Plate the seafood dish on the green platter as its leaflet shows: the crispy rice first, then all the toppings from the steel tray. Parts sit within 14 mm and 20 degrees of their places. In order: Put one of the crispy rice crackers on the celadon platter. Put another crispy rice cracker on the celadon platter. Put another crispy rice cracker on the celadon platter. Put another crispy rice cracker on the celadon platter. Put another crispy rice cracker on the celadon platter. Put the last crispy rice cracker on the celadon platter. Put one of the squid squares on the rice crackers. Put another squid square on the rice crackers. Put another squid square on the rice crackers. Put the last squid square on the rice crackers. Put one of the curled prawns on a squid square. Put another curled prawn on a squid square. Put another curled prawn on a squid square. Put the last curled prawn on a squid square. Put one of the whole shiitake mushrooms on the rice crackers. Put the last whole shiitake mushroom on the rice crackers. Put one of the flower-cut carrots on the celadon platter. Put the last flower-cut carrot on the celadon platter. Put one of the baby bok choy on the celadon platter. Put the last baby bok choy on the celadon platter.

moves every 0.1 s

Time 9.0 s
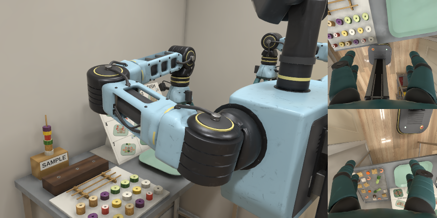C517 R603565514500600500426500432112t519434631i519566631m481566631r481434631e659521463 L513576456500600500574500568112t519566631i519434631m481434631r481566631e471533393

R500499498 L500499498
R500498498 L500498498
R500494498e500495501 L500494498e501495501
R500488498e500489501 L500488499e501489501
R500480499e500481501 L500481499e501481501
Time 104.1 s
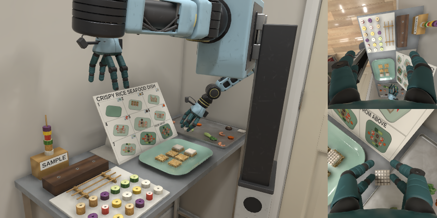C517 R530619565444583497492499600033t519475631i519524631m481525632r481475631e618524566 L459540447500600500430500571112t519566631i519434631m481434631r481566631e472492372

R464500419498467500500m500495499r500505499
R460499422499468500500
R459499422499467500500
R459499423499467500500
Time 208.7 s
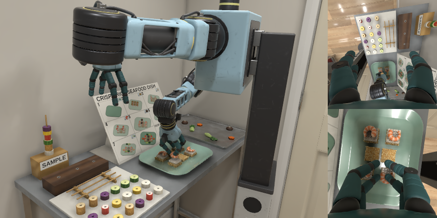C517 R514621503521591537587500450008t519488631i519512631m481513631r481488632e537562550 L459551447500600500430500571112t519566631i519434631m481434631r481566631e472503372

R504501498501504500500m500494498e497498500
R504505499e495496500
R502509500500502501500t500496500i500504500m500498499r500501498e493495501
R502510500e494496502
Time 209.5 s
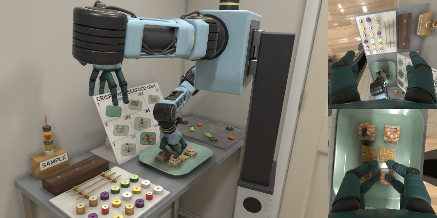C517 R515624502522590536585500447016t519484631i519516631m481513630r481486630e535560550 L459551447500600500430500571112t519566631i519434631m481434631r481566631e472503372

Rm500501500
Rm500501500r500499501
Rm500501501r500498501
Rm500502501
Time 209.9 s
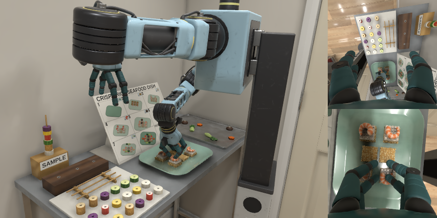C517 R515624502522590536585500447016t519484631i519516631m481515630r481485630e535560550 L459551447500600500430500571112t519566631i519434631m481434631r481566631e472503372

hold
hold
R501494500
R502488502m500501501e494494505
R505480511e491485517
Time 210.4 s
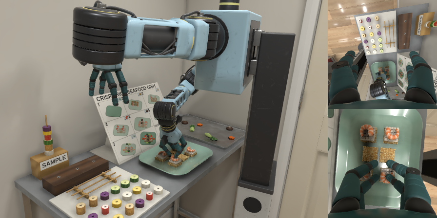C517 R515623502522591536585500447016t519484631i519516631m481516631r481484631e534560551 L459551447500600500430500571112t519566631i519434631m481434631r481566631e472503372

R510477524500502500500t500494500i500506500m500507500r500493500e490477531
R516481540500507500500t500486500i500514500m500514500r500485501e501474543
R522488551500515499500t500487500m500513500e518478550
R526495557500527499500r500491500e536482551
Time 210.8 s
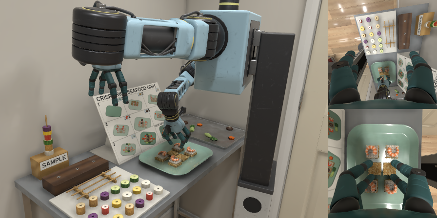C517 R520616515525591534579501439041t519471631i519528631m481528631r481472631e534552564 L459551447500600500430500571112t519566631i519434631m481434631r481566631e472503372

R527498558500538499500
R527500557500549499500i500502500
R527500556500556499500
R526500555500560499500
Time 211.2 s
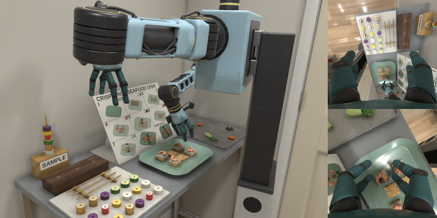C517 R529616534540591514533500406045t519469631i519530631m481530631r481470631e552546581 L459551447500600500430500571112t519566631i519434631m481434631r481566631e472503372

R525500555501562500500
R524500555501562500500
R523499555501562500500
R520499556500562500500
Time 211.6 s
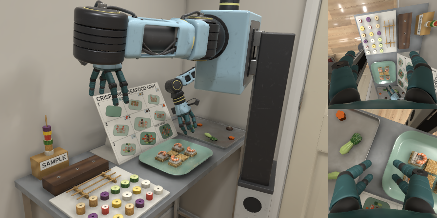C517 R536616553539591484461500408045t519469631i519530631m481530631r481469631e573533591 L459551447500600500430500571112t519566631i519434631m481434631r481566631e472503372

R516499557500562500500
R512499559500562500500
R508499560500562501500
R504499561500562501500
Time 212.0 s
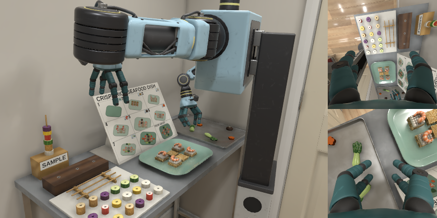C517 R539616572518590461409500458045t519469631i519530631m481530631r481469631e587519593 L459551447500600500430500571112t519566631i519434631m481434631r481566631e472503372

R500500562501562501500
R496499564501562500500
R493500565500562500500
R492502565500561501500
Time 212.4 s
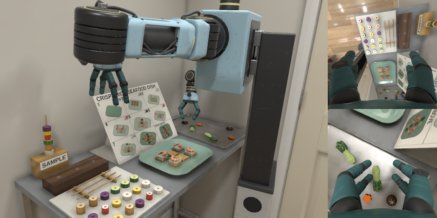C517 R536616591491591459402501521045t519469631i519530631m481530631r481469631e592512592 L459551447500600500430500571112t519566631i519434631m481434631r481566631e472503372

R491505564500559501500
R492513560501553501500
R492520553501544500500
R494525537501532500500
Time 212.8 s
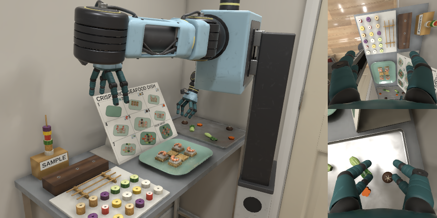C517 R532620615466591474439500579045t519469631i519530631m481530631r481469631e591515592 L459551447500600500430500571112t519566631i519434631m481434631r481566631e472503372

R496525521501521500500
R499518507501511500500
hold
hold
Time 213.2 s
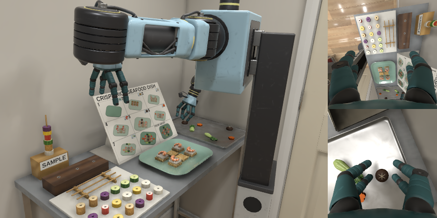C517 R531626620463591480451500587045t519469631i519530631m481530631r481469631e588521592 L459551447500600500430500571112t519566631i519434631m481434631r481566631e472503372

hold
hold
hold
hold
R499499498
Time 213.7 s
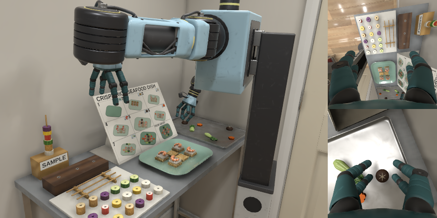C517 R531626619463591480451500587045t519469631i519530631m481530631r481469631e588521592 L459551447500600500430500571112t519566631i519434631m481434631r481566631e472503372

R499499497
R499499497
hold
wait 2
R502499500499501500500
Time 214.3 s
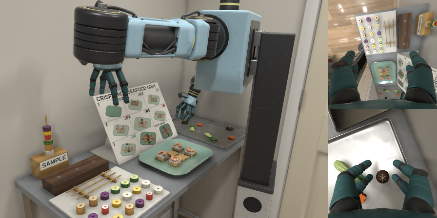C517 R531626619463591480451500587045t519469631i519530631m481530631r481469631e588521592 L459551447500600500430500571112t519566631i519434631m481434631r481566631e472503372

R502500501
R502505501
R502510500500501500500
R501513499e492507500
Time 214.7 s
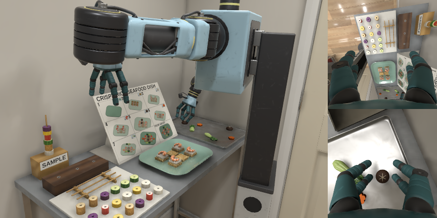C517 R531627619463591479451501587045t519469631i519530631m481530631r481469631e588522592 L459551447500600500430500571112t519566631i519434631m481434631r481566631e472503372

R501512499t500505500i500494500m500495500r500505500e492508500
R500509499
R501506499t500505500m500495500r500505500
Rt500505500i500496500m500495500r500505500
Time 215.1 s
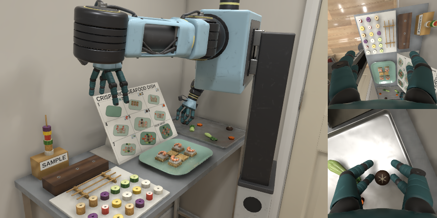C517 R531631619463591479452500588036t519473631i519526631m481527631r481473631e586524592 L459551447500600500430500571112t519566631i519434631m481434631r481566631e472503372

Rt500503499i500495499m500495499r500505499
R501501499t500505499i500490498m500489498r500509498
R501500499t500505499r500509498
R501495499t500504499i500493498m500490498
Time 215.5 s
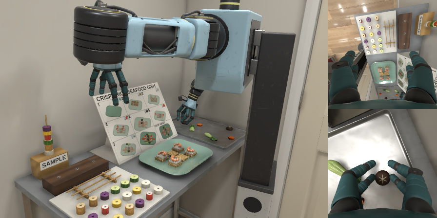C517 R531631619463591480452500588024t519479630i519519630m481525631r481476631e585524592 L459551447500600500430500571112t519566631i519434631m481434631r481566631e472503372

R501490499t500498501i500505501m500498500r500501500
R501484499
R501482499m500498500r500502500
R501486499m500497500
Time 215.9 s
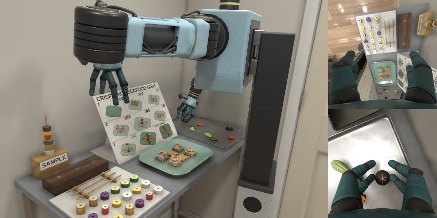C517 R531627619463591480452500588027t519478631i519521631m481524631r481475631e587521592 L459551447500600500430500571112t519566631i519434631m481434631r481566631e472503372

R500492499r500503500
Rm500496500r500504500
hold
Rm500496499
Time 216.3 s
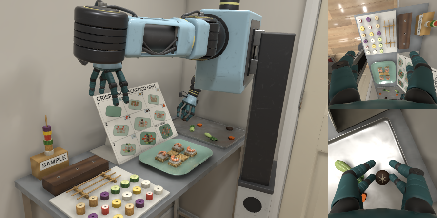C517 R531625619463591479452500588028t519478631i519522631m481524632r481476632e588520592 L459551447500600500430500571112t519566631i519434631m481434631r481566631e472503372

Rr500505499
Rm500495499
R501499499m500495499
hold
Rm500495498r500506499
R501499499
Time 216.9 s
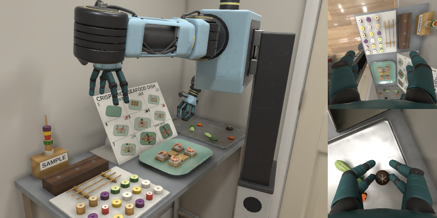C517 R531625619463591479452500588028t519478631i519522631m481524632r481476632e588520592 L459551447500600500430500571112t519566631i519434631m481434631r481566631e472503372

Rm500494498r500506498
Rr500506498
R501499499
R501493497500498501500r500507498
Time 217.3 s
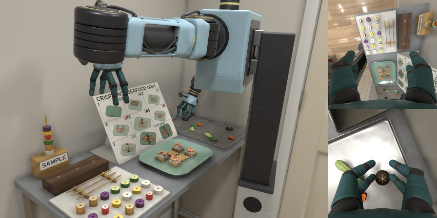C517 R531625619463591479452500588028t519478631i519522631m481524631r481476631e588519592 L459551447500600500430500571112t519566631i519434631m481434631r481566631e472503372

R502484494500496501500
R503477480501491500500m500493498
R506476458501485500500
R507481437500479500500
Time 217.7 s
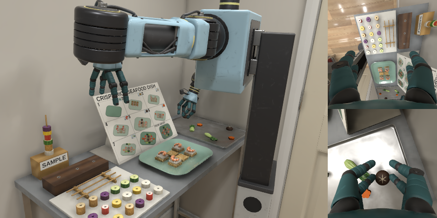C517 R532620616464591478447500585028t519478631i519522631m481524631r481477631e592513592 L459551447500600500430500571112t519566631i519434631m481434631r481566631e472503372

R509489423499474500500
R508495417499471500500m500492499r500507498
R505499415499469500500
R499499415499469500500
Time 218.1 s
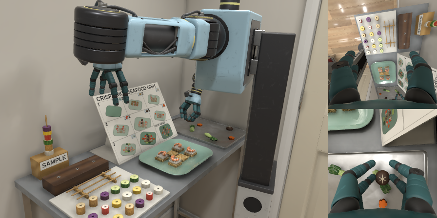C517 R536617587474591468421499562028t519478631i519522631m481523631r481477631e595506592 L459551447500600500430500571112t519566631i519434631m481434631r481566631e472503372

R493499416499468500500m500492498r500508498
R486499417499469500500
R479500419499469500500
R473500421500469500500
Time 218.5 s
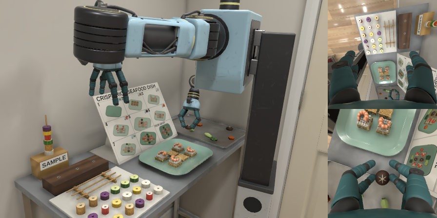C517 R533617559487591460404500529028t519478631i519522631m481523632r481477631e592512592 L459551447500600500430500571112t519566631i519434631m481434631r481566631e472503372

R470499424500469500500m500492497
R468499425500469500500e458556496
R467500427500470500500m500491497
R469504431500471500500
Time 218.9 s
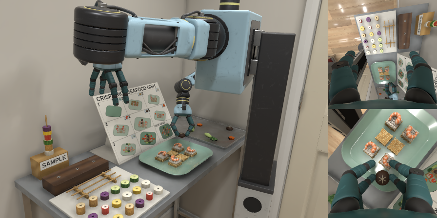C517 R523617533503591458400500493028t519478631i519522631m481523631r481477631e580531591 L459551447500600500430500571112t519566631i519434631m481434631r481566631e472503372

R473508439500473500500r500509498
R480512452500478501500
R488515468500484501500
R494514483500491501500m500491498
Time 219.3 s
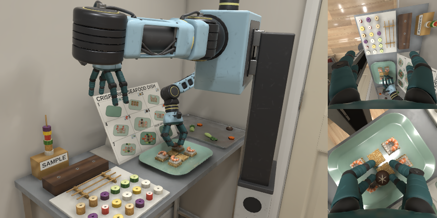C517 R516621515514591460406500466028t519478631i519522631m481523631r481477631e564546583 L459551447500600500430500571112t519566631i519434631m481434631r481566631e472503372

R498509493
hold
R501501500500500500500
Rr500510498
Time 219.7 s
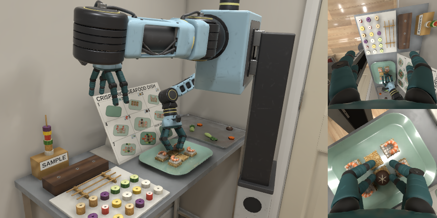C517 R515623513516591461407500462028t519478631i519522631m481523631r481477631e562548581 L459551447500600500430500571112t519566631i519434631m481434631r481566631e472503372

hold
hold
R501505499
R501509499500499500500t500494500i500506500m500496498r500504498
R501511499m500497498r500502498
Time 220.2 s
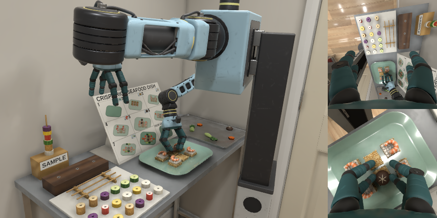C517 R515624513516591461407500462031t519476631i519523631m481523631r481477631e561548581 L459551447500600500430500571112t519566631i519434631m481434631r481566631e472503372

R501509500t500495500m500498499r500501498
R501505500m500499499r500501498
Rm500500499r500500499
Ri500501500
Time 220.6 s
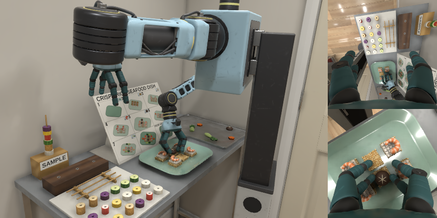C517 R515627513516591461408500461040t519472631i519528631m481525630r481475630e561549580 L459551447500600500430500571112t519566631i519434631m481434631r481566631e472503372

Rm500501500r500499500
Rm500501500
Rm500502501r500498501
Rm500503501r500497501
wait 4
R501500501
hold
hold
hold
R501495501
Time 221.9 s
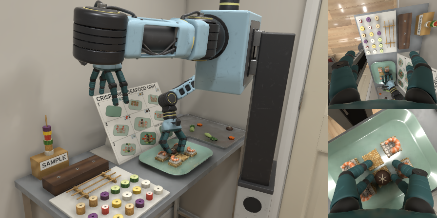C517 R515627513516591461408500461041t519472631i519528631m481528631r481472631e561549580 L459551447500600500430500571112t519566631i519434631m481434631r481566631e472503372

R503489503
R510480510500499500500
R521476519500498500500t500498500i500502500m500503500r500497500
R537481535499492500500
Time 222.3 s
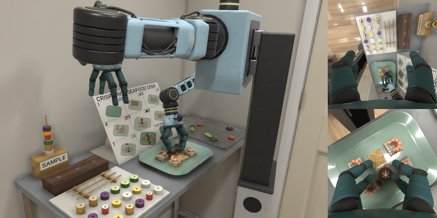C517 R517623515516591461408500461041t519472631i519529631m481528631r481472631e564546583 L459551447500600500430500571112t519566631i519434631m481434631r481566631e472503372

R551489548499485499500r500498500
R560496558498474498500
R564498562498465498500
R564499563497458497500
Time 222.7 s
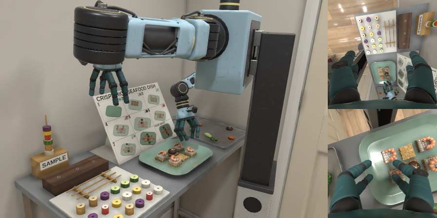C517 R535619535526590465421500439044t519470631i519530631m481530631r481470631e577533590 L459551447500600500430500571112t519566631i519434631m481434631r481566631e472503372

R565499563498454496500
R564500563498453496500
R564500564499452496500
R563499564499452495500
